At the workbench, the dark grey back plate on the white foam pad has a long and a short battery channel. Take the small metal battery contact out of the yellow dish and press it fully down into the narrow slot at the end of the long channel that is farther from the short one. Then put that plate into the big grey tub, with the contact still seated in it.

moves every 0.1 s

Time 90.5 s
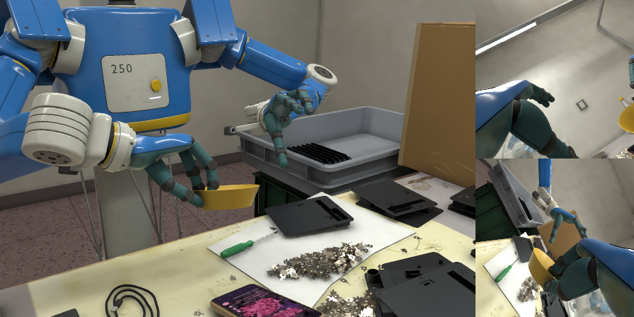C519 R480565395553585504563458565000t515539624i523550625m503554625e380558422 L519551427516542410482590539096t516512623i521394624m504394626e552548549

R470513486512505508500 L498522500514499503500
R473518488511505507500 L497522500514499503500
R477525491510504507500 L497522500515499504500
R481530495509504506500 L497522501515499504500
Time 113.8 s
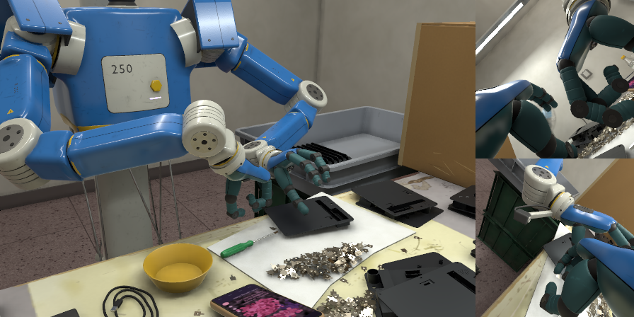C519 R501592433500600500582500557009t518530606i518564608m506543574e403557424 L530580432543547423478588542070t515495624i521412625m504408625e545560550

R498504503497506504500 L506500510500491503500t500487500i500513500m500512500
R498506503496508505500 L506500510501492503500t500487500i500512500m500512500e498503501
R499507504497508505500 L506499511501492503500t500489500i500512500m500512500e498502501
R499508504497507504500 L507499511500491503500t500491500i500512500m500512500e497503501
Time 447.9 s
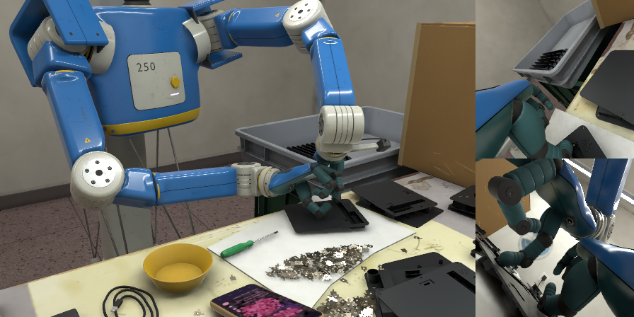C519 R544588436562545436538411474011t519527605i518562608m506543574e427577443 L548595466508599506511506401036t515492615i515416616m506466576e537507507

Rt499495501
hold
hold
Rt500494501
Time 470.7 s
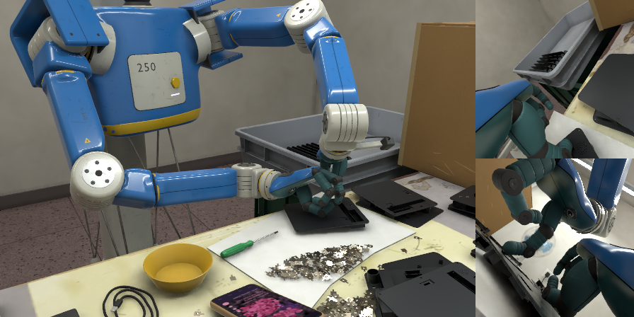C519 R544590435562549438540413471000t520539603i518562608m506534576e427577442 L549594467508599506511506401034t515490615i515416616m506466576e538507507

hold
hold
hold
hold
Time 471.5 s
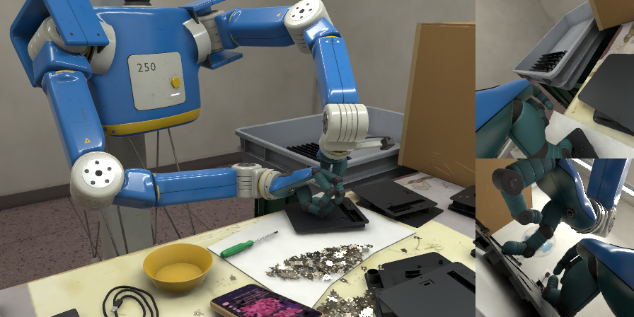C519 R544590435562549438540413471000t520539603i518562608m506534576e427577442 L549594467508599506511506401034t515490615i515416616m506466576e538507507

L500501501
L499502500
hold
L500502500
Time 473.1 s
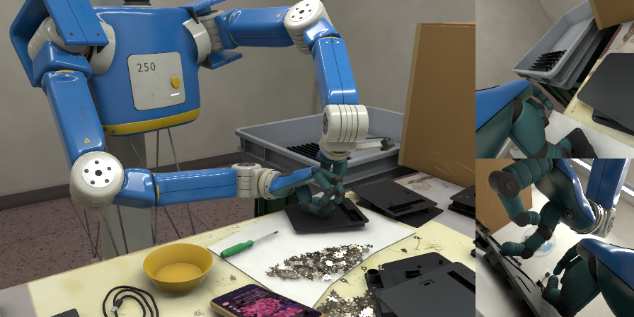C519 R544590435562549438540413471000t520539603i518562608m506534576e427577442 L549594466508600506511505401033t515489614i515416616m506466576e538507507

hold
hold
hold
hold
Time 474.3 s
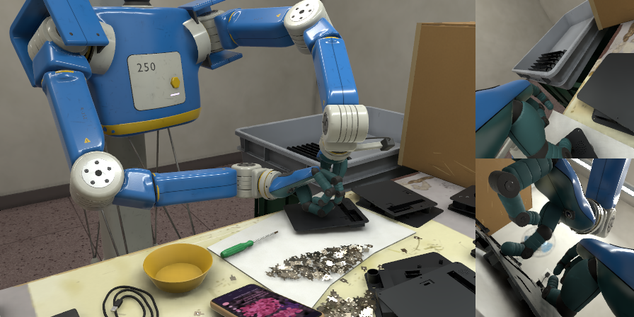C519 R544590435562549438540413471000t520539603i518562608m506534576e427577442 L549594466508600506511505401033t515489614i515416616m506466576e538507507

L499499501
L499498501
hold
L499497500
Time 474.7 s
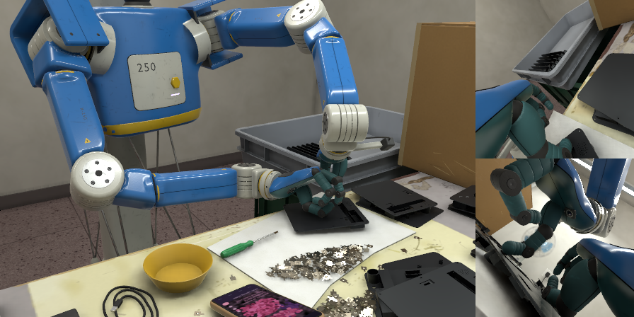C519 R544590435562549438540413471000t520539603i518562608m506534576e427577442 L549594467508599506511505401034t515490615i515416616m506466576e538507507

L499496500
hold
L499498500
L499499500
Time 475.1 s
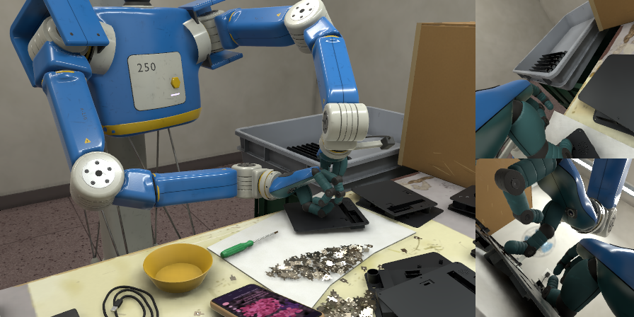C519 R544590435562549438540413471000t520539603i518562608m506534576e427577442 L549593466508599507511506401034t515490615i515416616m506466576e538507507

L499500500
hold
hold
hold
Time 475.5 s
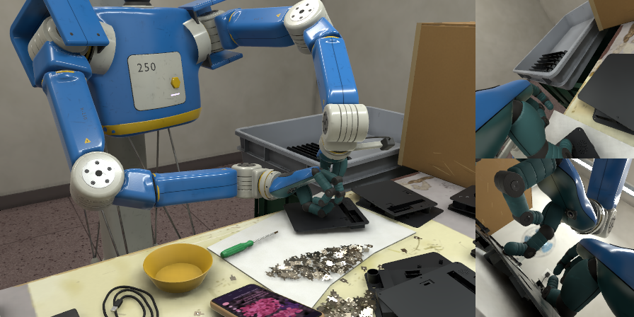C519 R544590435562549438540413471000t520539603i518562608m506534576e427577442 L549594466508599507511506401034t515490615i515416616m506466576e538507507

hold
hold
hold
hold
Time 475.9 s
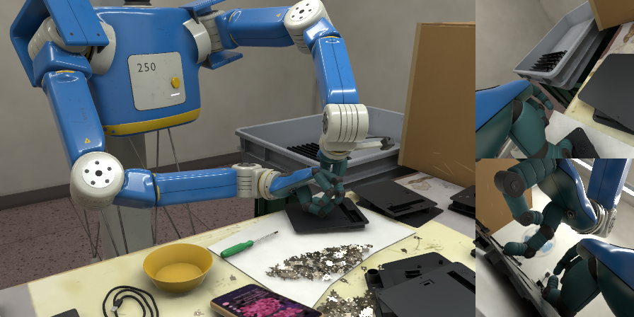C519 R544590435562549438540413471000t520539603i518562608m506534576e427577442 L549594466508599507511506401034t515490615i515416616m506466576e538507507

hold
hold
hold
hold
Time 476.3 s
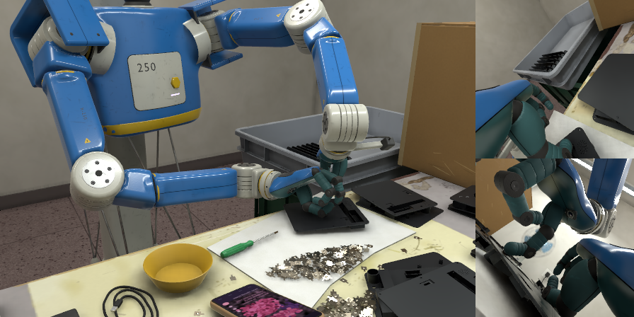C519 R544590435562549438540413471000t520539603i518562608m506534576e427577442 L549594466508599507511506401034t515490615i515416616m506466576e538507507

hold
hold
hold
hold
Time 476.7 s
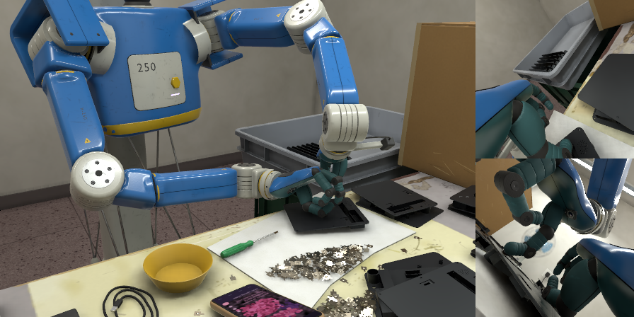C519 R544590435562549438540413471000t520539603i518562608m506534576e427577442 L549594466508599507511506401034t515490615i515416616m506466576e538507507

hold
hold
hold
hold
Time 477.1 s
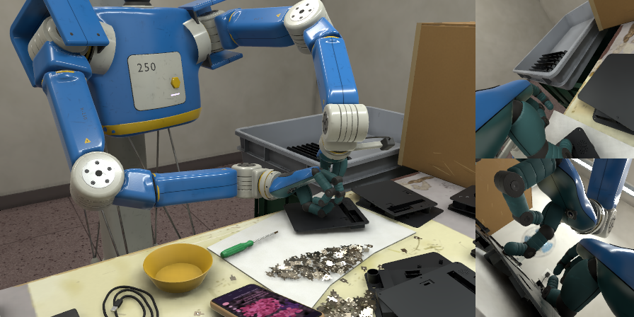C519 R544590435562549438540413471000t520539603i518562608m506534576e427577442 L549594466508599507511506401034t515490615i515416616m506466576e538507507

hold
hold
hold
hold
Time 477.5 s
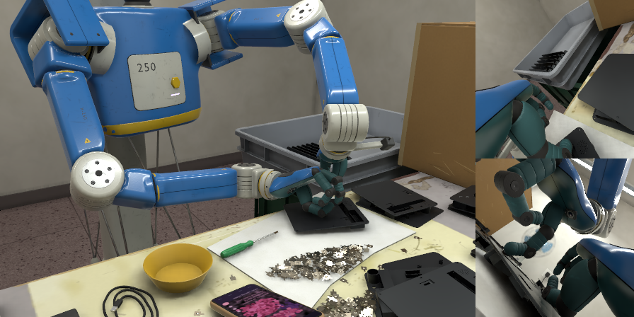C519 R544590435562549438540413471000t520539603i518562608m506534576e427577442 L549594466508599507511506401034t515490615i515416616m506466576e538507507

hold
L500499500
hold
hold
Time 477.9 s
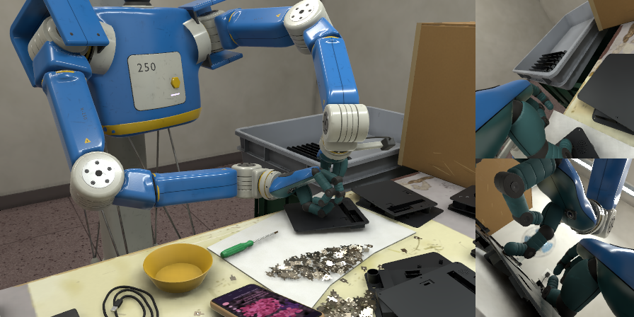C519 R544590435562549438540413471000t520539603i518562608m506534576e427577442 L549594466508599507511506401034t515490615i515416616m506466576e538507507

hold
L499500500
hold
hold
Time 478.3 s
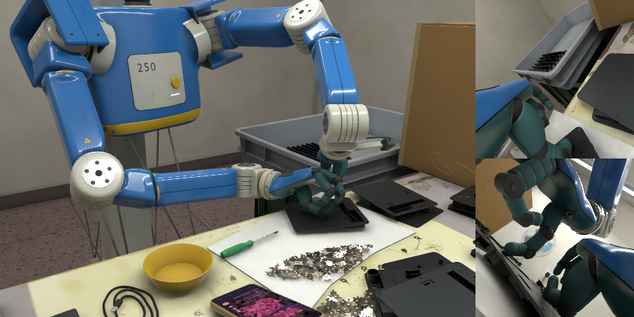C519 R544590435562549438540413471000t520539603i518562608m506534576e427577442 L549594466508599506511506401034t515490615i515416616m506466576e538507507

L500500500
L500501500
hold
hold
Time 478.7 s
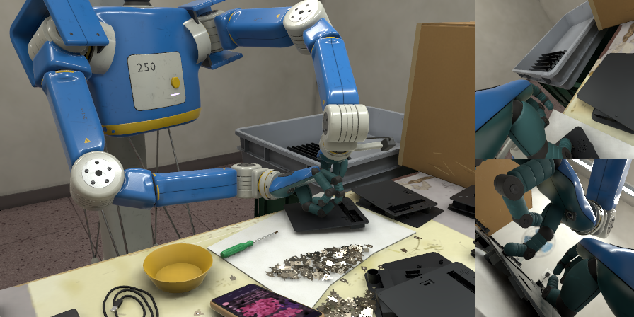C519 R544590435562549438540413471000t520539603i518562608m506534576e427577442 L549594466508599506511505401033t515489614i515416616m506466576e538507507

hold
hold
hold
hold
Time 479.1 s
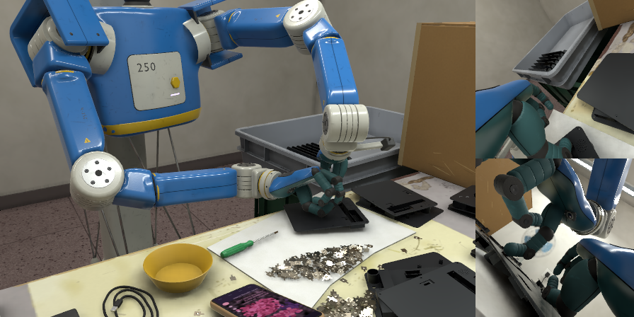C519 R544590435562549438540413471000t520539603i518562608m506534576e427577442 L549594466508599506511505401033t515489614i515416616m506466576e538507507

hold
hold
hold
hold
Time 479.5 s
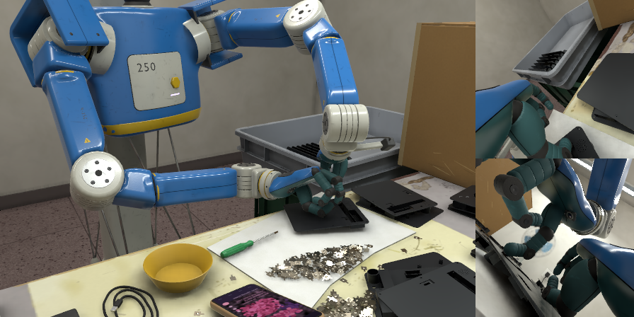C519 R544590435562549438540413471000t520539603i518562608m506534576e427577442 L549594466508599506511505401033t515489614i515416616m506466576e538507507

hold
hold
hold
hold
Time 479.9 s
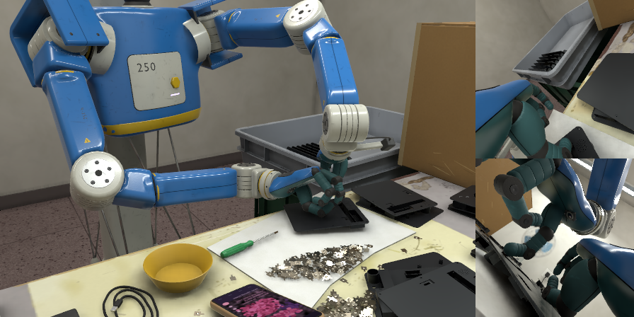C519 R544590435562549438540413471000t520539603i518562608m506534576e427577442 L549594466508599506511505401033t515489614i515416616m506466576e538507507

hold
hold
hold
hold
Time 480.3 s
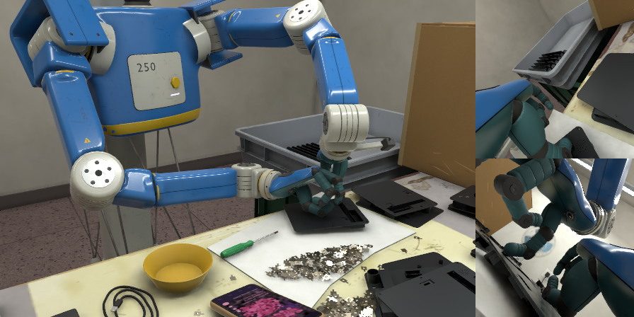C519 R544590435562549438540413471000t520539603i518562608m506534576e427577442 L549594466508599506511505401033t515489614i515416616m506466576e538507507

hold
hold
hold
hold
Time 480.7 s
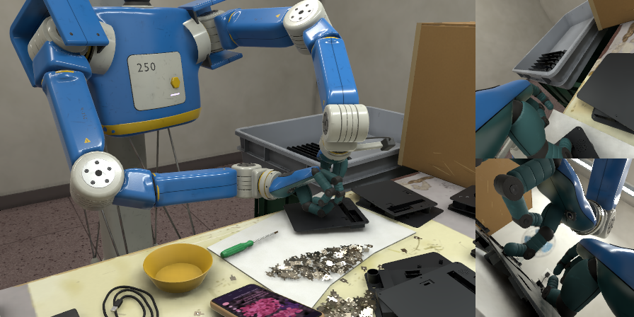C519 R544590435562549438540413471000t520539603i518562608m506534576e427577442 L549594466508599506511505401033t515489614i515416616m506466576e538507507

L500501500
L500502500
hold
L500503500
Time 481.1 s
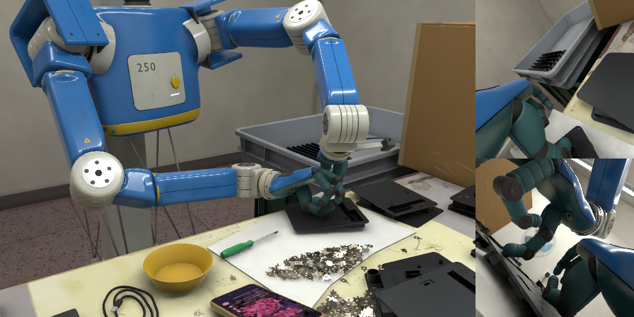C519 R544590435562549438540413471000t520539603i518562608m506534576e427577442 L549594466508599506511505401033t515489614i515416616m506466576e537508506

hold
L500504500
hold
hold
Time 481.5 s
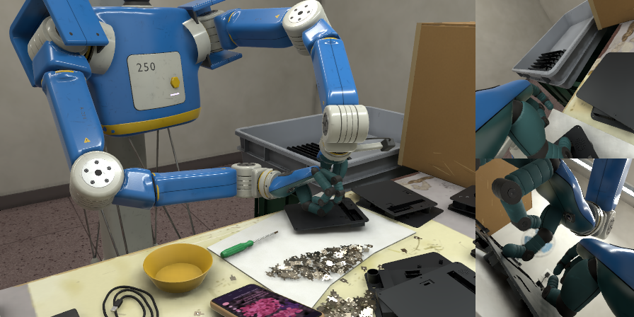C519 R544590436562549438540413471000t520539603i518562608m506534576e427577442 L549594465508599506511505401032t515488614i515416616m506466576e537508506

hold
hold
hold
hold
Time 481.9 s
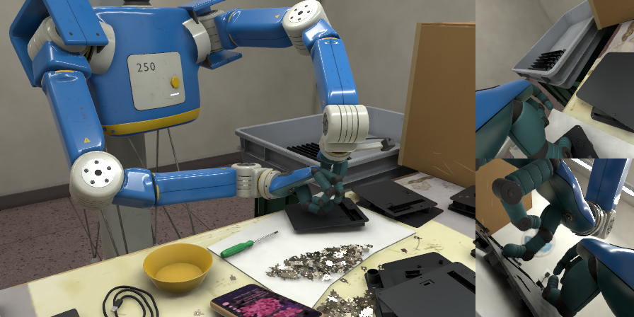C519 R544590436562549438540413471000t520539603i518562608m506534576e427577442 L549594465508600505511505401032t515488614i515416616m506466576e537508506

hold
hold
hold
hold
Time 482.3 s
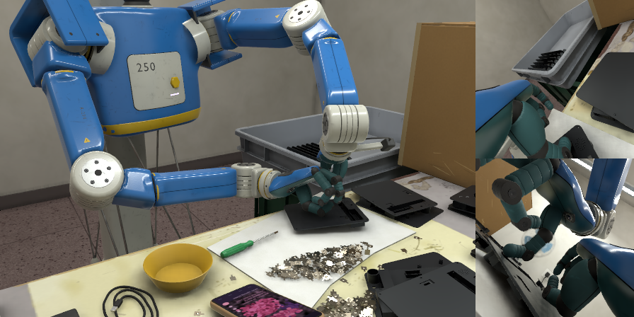C519 R544590436562549438540413471000t520539603i518562608m506534576e427577442 L549594465508600505511505401032t515488614i515416616m506466576e537508506

hold
hold
hold
hold
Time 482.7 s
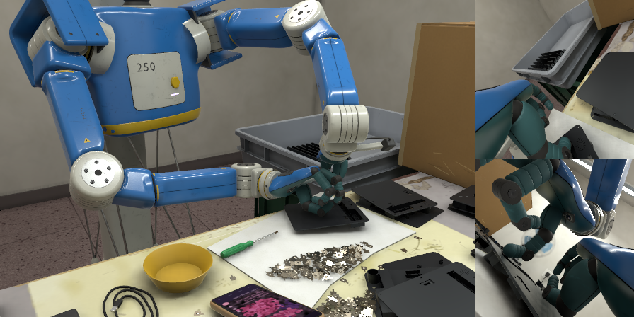C519 R544590436562549438540413471000t520539603i518562608m506534576e427577442 L549594465508600505511505401032t515488614i515416616m506466576e537508506

hold
hold
hold
hold
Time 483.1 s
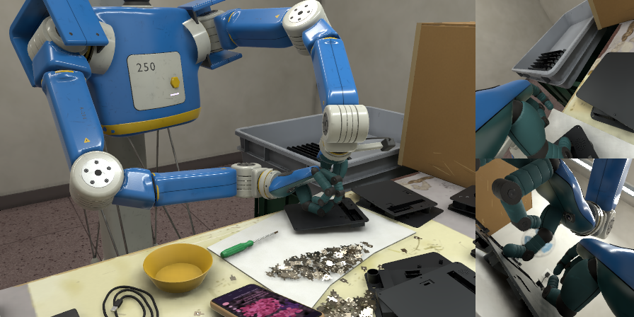C519 R544590436562549438540413471000t520539603i518562608m506534576e427577442 L549594465508600505511505401032t515488614i515416616m506466576e537508506

hold
hold
hold
L500504501
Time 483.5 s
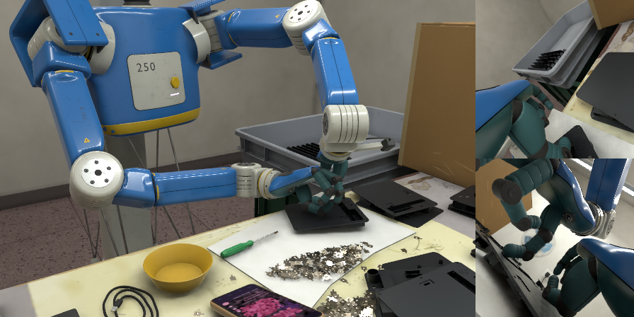C519 R544590436562549438540413471000t520539603i518562608m506534576e427577442 L549594465508600505511505401032t515488614i515416616m506466576e537508506

L500505501
hold
L500506501
hold
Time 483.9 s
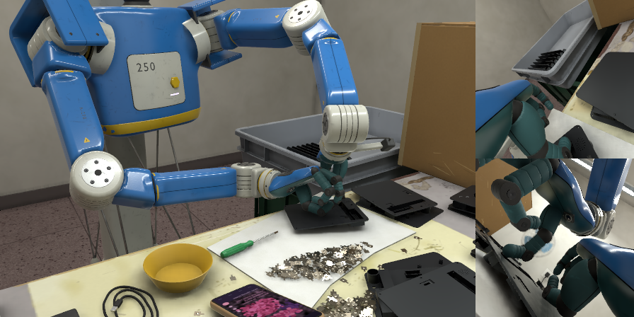C519 R544590436562549438540413471000t520539603i518562608m506534576e427577442 L549594465508600505511504401032t515488614i515416616m506466576e537508506

L501507501
hold
hold
L500506501
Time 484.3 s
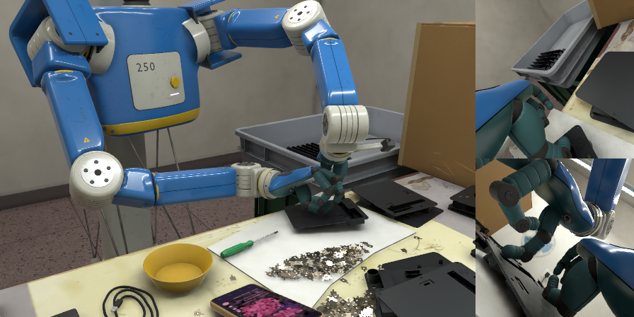C519 R544590436562549438540413471000t520539603i518562608m506534576e427577442 L549595465508600505511504401031t515487613i515416616m506466576e537508506

hold
hold
hold
hold
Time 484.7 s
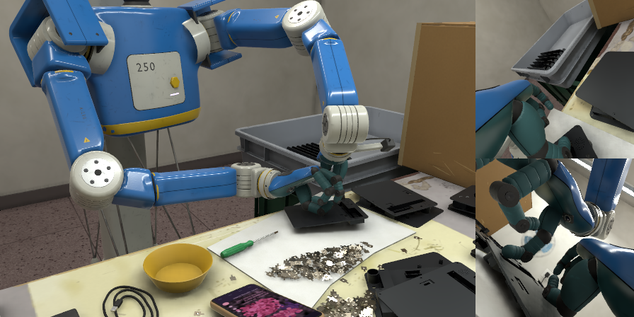C519 R544590436562549438540413471000t520540603i518562608m506534576e427577442 L549595465508600505511504401031t515487613i515416616m506466576e537508506

hold
hold
hold
hold
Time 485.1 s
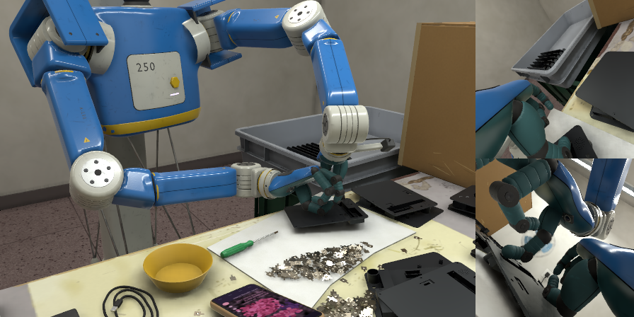C519 R544590436562549438540413471000t520540602i518562608m506534576e427577442 L549595465508600505511504401031t515487613i515416616m506466576e537508506

hold
hold
hold
hold
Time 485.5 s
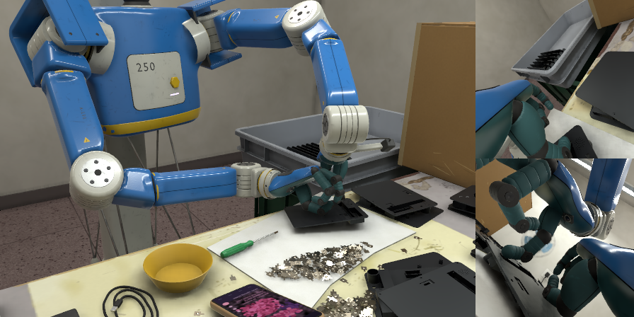C519 R544590436562549438540413471000t520540602i518562608m506534576e427577442 L549595465508600505511504401031t515487613i515416616m506466576e537508506

hold
hold
hold
hold
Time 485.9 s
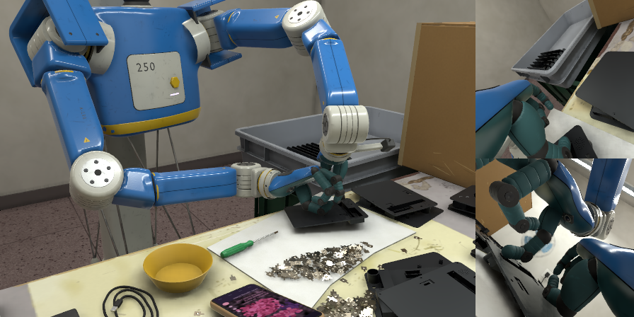C519 R544590436562549438540413471000t520540602i518562608m506534576e427577442 L549595465508600505511504401031t515487613i515416616m506466576e537508506

hold
hold
hold
hold
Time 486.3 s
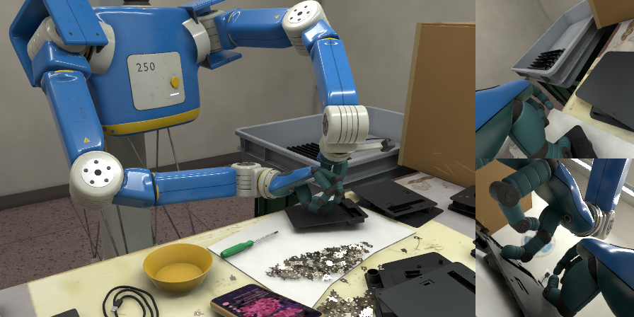C519 R544590436562549438540413471000t520540602i518562608m506534576e427577442 L549595465508600505511504401031t515487613i515416616m506466576e537508506

hold
hold
hold
L500504502e497504496
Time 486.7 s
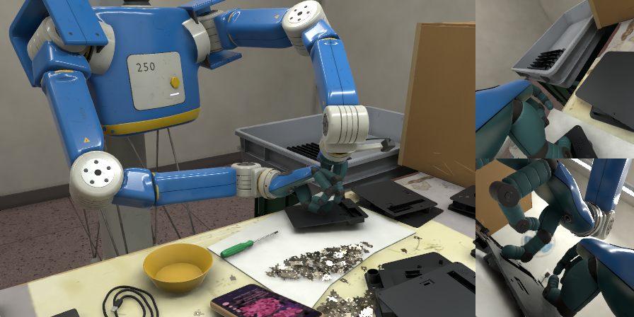C519 R544590436562549438540413471000t520540602i518562608m506534576e427577442 L549595465508600505511504401031t515487613i515416616m506466576e537508506

L500502502e496501495
L500500502
L499498502
L499497502
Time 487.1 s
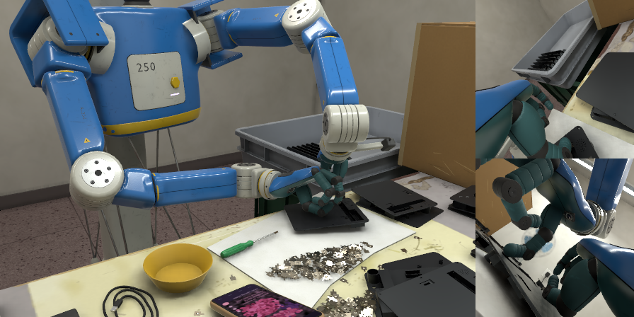C519 R544590435561549438540413471000t520539603i518562608m506534576e427577442 L549594465508600506511505401033t516489614i515416616m506466576e537507506

L499496502
L498493502
L496489502
L495488503
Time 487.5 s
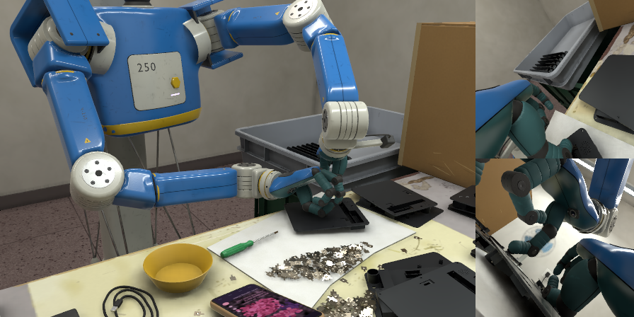C519 R544590435562549438540413471000t520539603i518562608m506534576e427577442 L549592466508599506511506401034t515490615i515416616m506466576e537505507

L495489502
L497493502
hold
hold
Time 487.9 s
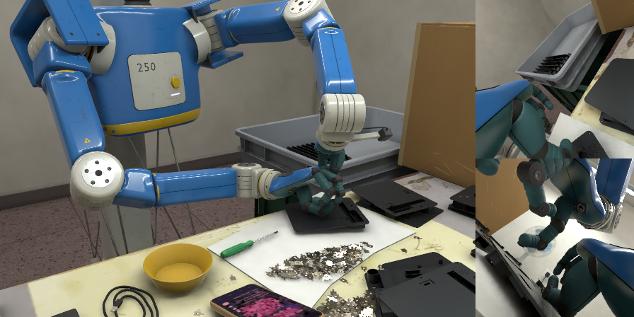C519 R544590435562549438540413471000t520539603i518562608m506534576e427577442 L548589466508599507511506401034t515490615i515416616m506466576e538503507

hold
hold
hold
hold
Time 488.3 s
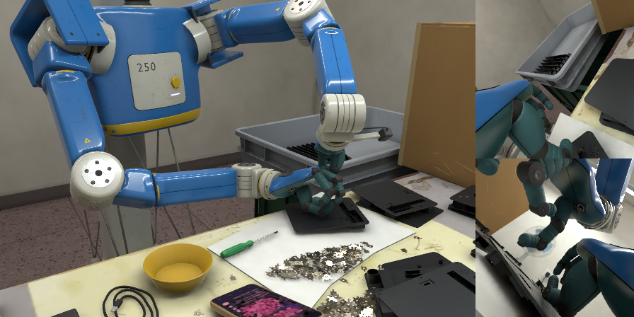C519 R544590435562549438540413471000t520539603i518562608m506534576e427577442 L548589466508599507511506401034t515490615i515416616m506466576e538503507

hold
hold
hold
hold
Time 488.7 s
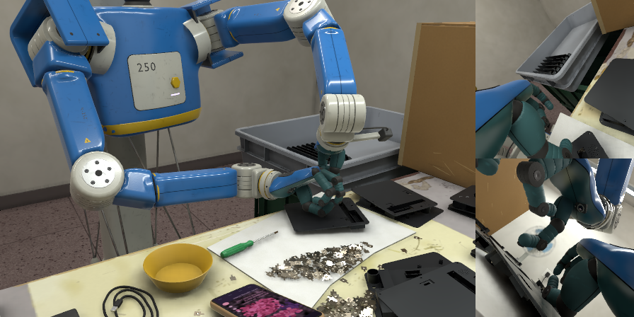C519 R544590435562549438540413471000t520539603i518562608m506534576e427577442 L548589466508599507511506401034t515490615i515416616m506466576e538503507

hold
hold
hold
hold
